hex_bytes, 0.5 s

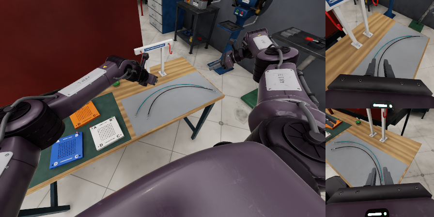R 306 485 659, -68 68 26, 36 0 93, 20. L -54 484 541, 35 73 59, 86 0 -51, 22. Camera 666, 0 82 58, 100 0 0

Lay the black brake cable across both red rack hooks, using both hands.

660801989809801801D1567980598E7FD7F67FDCBA
